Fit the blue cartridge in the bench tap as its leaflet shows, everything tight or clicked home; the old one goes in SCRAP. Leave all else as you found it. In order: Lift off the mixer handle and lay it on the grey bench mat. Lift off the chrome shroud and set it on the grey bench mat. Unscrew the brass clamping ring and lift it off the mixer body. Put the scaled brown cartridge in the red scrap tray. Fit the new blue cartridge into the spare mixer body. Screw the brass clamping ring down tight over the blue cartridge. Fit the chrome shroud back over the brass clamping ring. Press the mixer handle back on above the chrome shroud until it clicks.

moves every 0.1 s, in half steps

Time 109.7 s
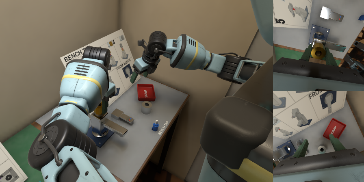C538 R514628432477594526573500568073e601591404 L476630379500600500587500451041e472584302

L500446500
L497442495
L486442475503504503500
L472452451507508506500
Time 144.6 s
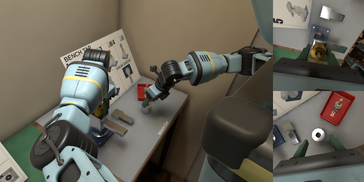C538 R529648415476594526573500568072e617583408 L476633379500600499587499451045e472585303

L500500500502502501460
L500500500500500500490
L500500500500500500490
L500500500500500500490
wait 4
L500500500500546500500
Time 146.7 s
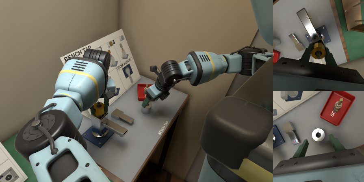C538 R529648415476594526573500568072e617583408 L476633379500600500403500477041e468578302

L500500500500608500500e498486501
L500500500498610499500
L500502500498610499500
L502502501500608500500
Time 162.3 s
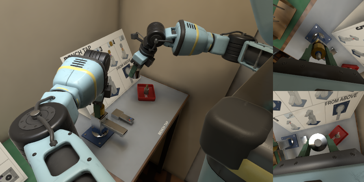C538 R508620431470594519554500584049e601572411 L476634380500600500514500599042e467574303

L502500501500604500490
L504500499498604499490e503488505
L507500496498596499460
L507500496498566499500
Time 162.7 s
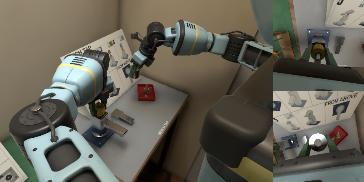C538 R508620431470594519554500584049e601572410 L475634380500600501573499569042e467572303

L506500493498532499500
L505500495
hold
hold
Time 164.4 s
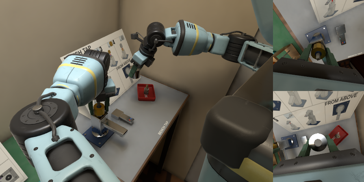C538 R508620431470594519554500584049e601572410 L476634380500600500593500537055e467572303

hold
hold
hold
hold
L500468500
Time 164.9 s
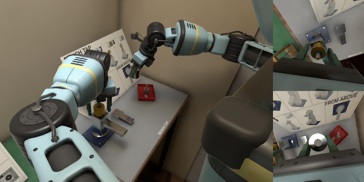C538 R508620431470594519554500584049e601572410 L476634380500600500593500537062e467572303

L499436498
L490420485503500503500
L480426466505500504500e452458462
L464448440509500506500
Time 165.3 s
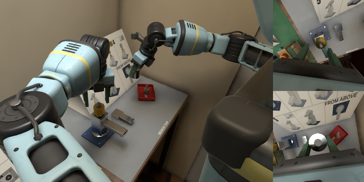C538 R508620431470594519554500584049e601572410 L474619376499600502593500537062e460564298

R497498495 L454472419510500509500
R483496472 L450484410512500509500
R465490447 L450484412514500510500
R454486427 L450486412512500509500
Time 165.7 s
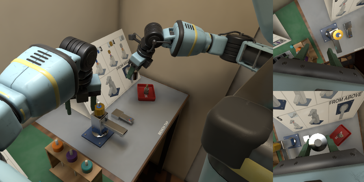C538 R505620425470594519554500584049e597572410 L464614358491599512593504537062e445562277

R446484417 L450486410512500509500
R443486414 L452486412512500509500
R443488414 L452486416512500509500
R445490414e433494480 L459488429510500509500e484488408
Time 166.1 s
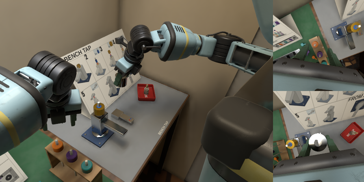C538 R492616407470594519554500584049e584573407 L453610339484596522593507537062e437562253

R445494414 L471490446507500506500
R445498414 L485494471503500503500
R446502417 L494498492
R455504430
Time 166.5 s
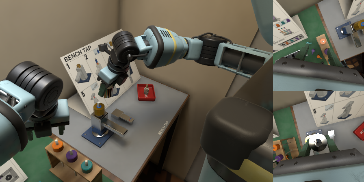C538 R480616388471594519554500584049e569572400 L448609331481595525592509537062e436560243

R466504449
R483502472
R494500490
hold
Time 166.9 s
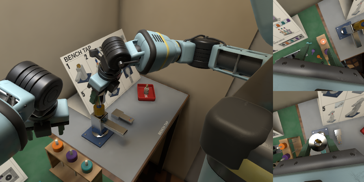C538 R475616381470593520554500584049e563573397 L448609331481595525592509537062e436560243

hold
hold
R502518501
R502536501
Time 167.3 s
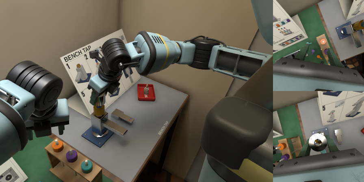C538 R475619381470594519554500584049e563573397 L448609331481595525592509537062e436560243

R500538500
R500528500
R500524500
R500524500
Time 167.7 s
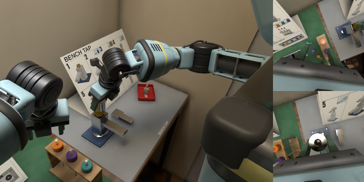C538 R475626381470594519554500584049e564577396 L448609331481595525592509537062e436560243

R500514500
R500504500
hold
hold
R500520500
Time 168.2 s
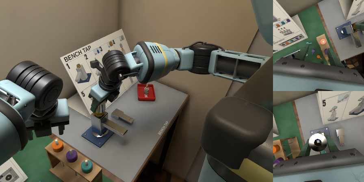C538 R475627381470593519554500584049e564578396 L448609331481595525592509537062e436560243

R500536500
R500536500
R500526500
R501522498
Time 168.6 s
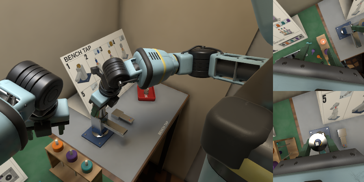C538 R475633381470593520554500584049e564581395 L448609331481595525592509537062e436560243

R501526498
R501528498
hold
hold
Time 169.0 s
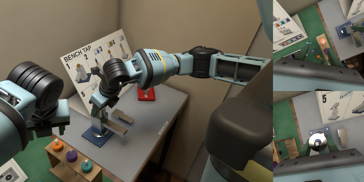C538 R475633381470593520554500584049e564581394 L449609331481595525592509537062e436560243

hold
R502518499
R502510499
R502502499
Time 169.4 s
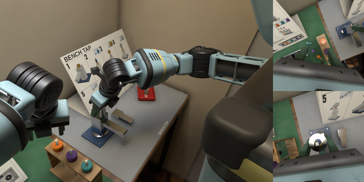C538 R475633381470593520554500584049e564581395 L448609331481595525592509537062e436561243

R501496498
hold
R501494498
hold
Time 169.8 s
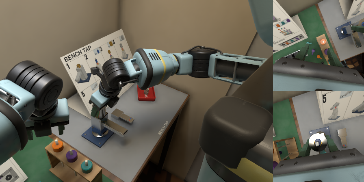C538 R475633381470593520554500584049e564581395 L448609332481595525592509537062e436560243

hold
R501498498
R500500500499500498524
hold
hold
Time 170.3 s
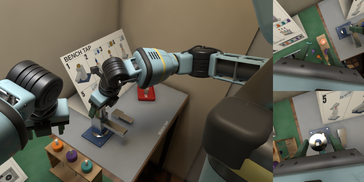C538 R475633381471594519554500584073e564581395 L448609331481595525592509537062e436560243

hold
R502498501
R502470499
R504440501500500500494
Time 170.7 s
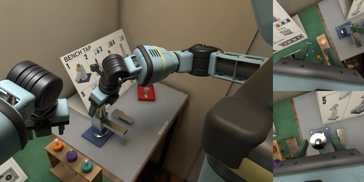C538 R475628381471594519554500584072e564580395 L448609332481595525592509537062e436560243

R519424505
R541430509
R568460518
R587498532
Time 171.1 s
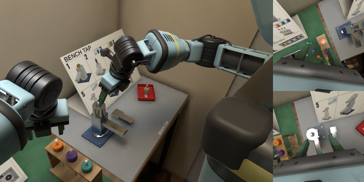C538 R486616384470594519554500584067e570574401 L448609331481595525592509537062e436560243

R580538543
R557564549
R532582550
R511588551500500500500e531528500
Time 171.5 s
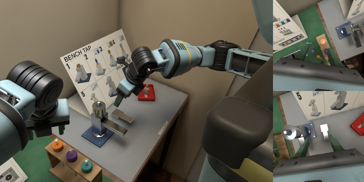C538 R497631394471594519554500584067e586579406 L448609331481595525592509537062e436560243

R497592549e512528493
R490590543
R491578533
R494560523
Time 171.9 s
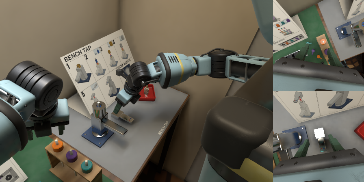C538 R496649403471594519554500584067e587586404 L448609331481595525592509537062e436560243

R495532511
R497510503
R500500500
hold
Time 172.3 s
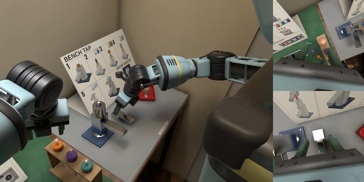C538 R495651404471594519554500584067e586587403 L448609331481595525592509537062e436560243

hold
hold
R490526506
R483552510
R483558510
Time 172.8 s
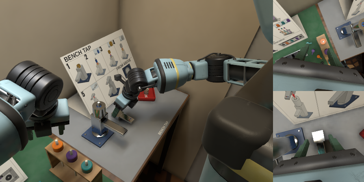C538 R494657405471594519554500584067e584590401 L448609331481595525592509537062e436560243

R483542508
R492522506
R498508501
hold
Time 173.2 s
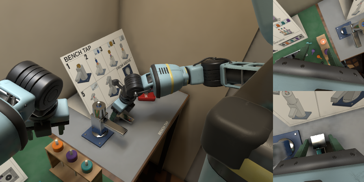C538 R491663406471594519554500584067e582592399 L448609331481595525592509537062e436560243

R500500500500500500460
R500498500500500500460
R500498500500500500460
R500500500500500500460
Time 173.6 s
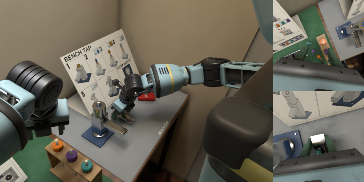C538 R491663406471594519554500584042e582592399 L448609331481595525592509537062e436560243

R500500500500500500490
R500500500500500500490
R500500500500500500490
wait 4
R500470500
R499438498
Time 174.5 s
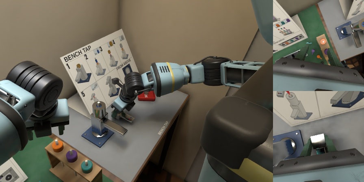C538 R491659406471594519554500584042e582592399 L448609332481595525592509537062e436560243

R494414492
R493410481
R489406478e489456516
R486406475e482454512
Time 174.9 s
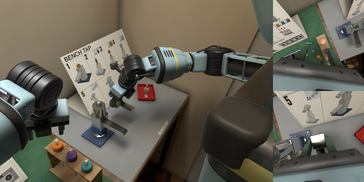C538 R489639402470594519554500584042e582583403 L448609331481595525592509537062e436560243

R481408472
R476408466
R472416459
R466426451
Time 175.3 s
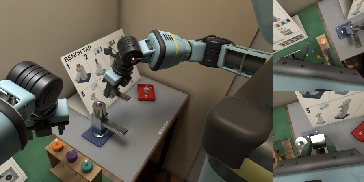C538 R484619394470594519554500584042e575574403 L448609331481595525592509537062e436560243

R459446439
R456472432
R467504445
R480524466
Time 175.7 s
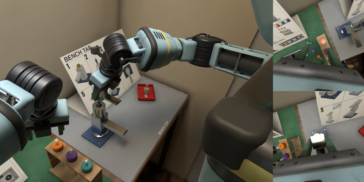C538 R476616382471594519554500584042e564572398 L448609331481595525592509537062e436560243

R492522485
hold
hold
hold
hold
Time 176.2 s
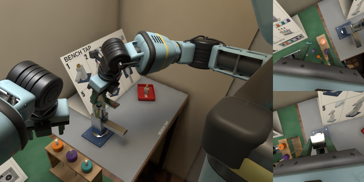C538 R475618381471594519554500584042e563573396 L448609331481595525592509537062e436560243

R500508500
R502518501
R502522499
R500518500
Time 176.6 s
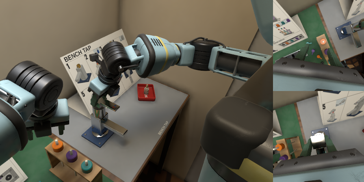C538 R475621381471594519554500584042e563575396 L448609331481595525592509537062e436560243

R500510500
hold
hold
R501508498
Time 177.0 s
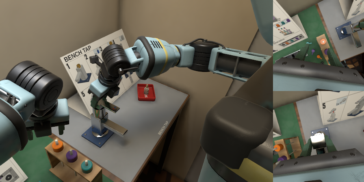C538 R475622381470594519554500584042e563575396 L448609331481595525592509537062e436560243

R501516498
R501522498
R500528500
R501528498
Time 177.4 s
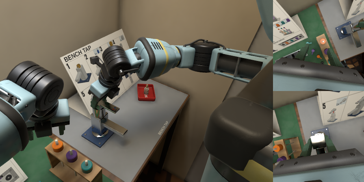C538 R475623381469593520554500584042e564576396 L449609331481595525592509537062e436560243

R501528498
hold
hold
R501520498
R501512498
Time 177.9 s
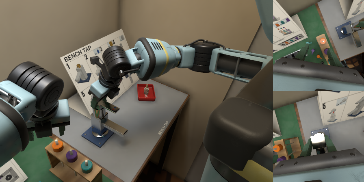C538 R475623381469593520554500584042e564576396 L449609331481595525592509537062e436560243

R501504498
R501496498
hold
R501494498
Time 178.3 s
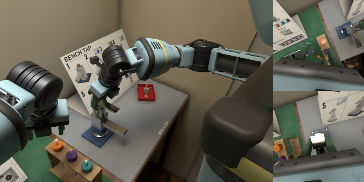C538 R475623381470593519554500584042e563576396 L448609332481595525592509537062e436560243

hold
hold
R501498498
R500500500498500499532
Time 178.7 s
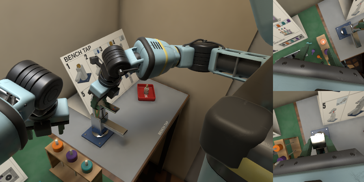C538 R475623381470593519554500584042e563576396 L448609332481595525592509537062e436560243

hold
R500502500
hold
hold
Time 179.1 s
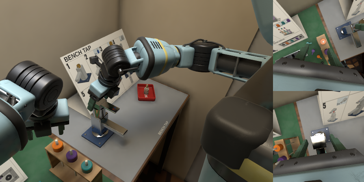C538 R475623381470594519554501584074e563576396 L448609331481595525592509537062e436560243

hold
R502496499
R512470493501502498500
R527442493
R553436504
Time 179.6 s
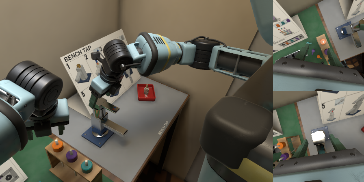C538 R478616380471594519555500584074e565573398 L448609331481595525592509537062e436560243

R576448519499502498500
R590462535497502497500
R594474542
R598482543499502496500
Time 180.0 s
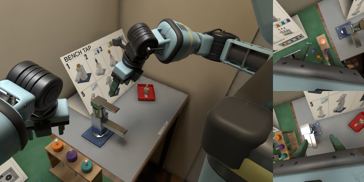C538 R496607386472594518555501583074e581570406 L448609332481595525592509537062e436560243

R595484540499502496500
R579486536
R561488527499500498500e563486513
R533494515
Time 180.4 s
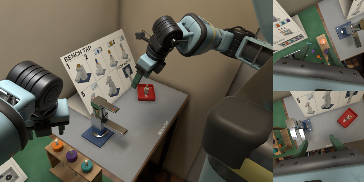C538 R514604393473595518556500583074e598567411 L449609331481595525592509537062e436560243

hold
hold
hold
hold
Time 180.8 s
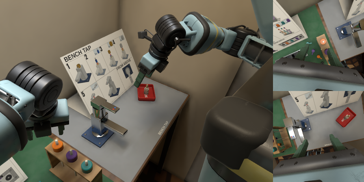C538 R515603394474595518556500583074e599567411 L448609331481595525592509537062e436560243

hold
hold
hold
hold
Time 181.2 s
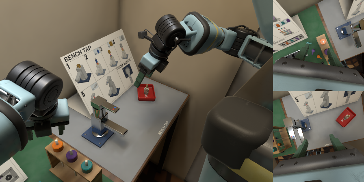C538 R515603394474595518556500583074e599567411 L448609331481595525592509537062e436560243

hold
hold
hold
hold
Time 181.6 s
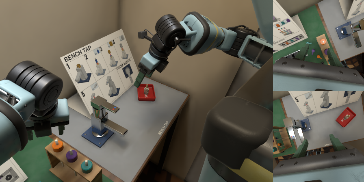C538 R515603394474595518556500583074e599567411 L448609331481595525592509537062e436560243

done
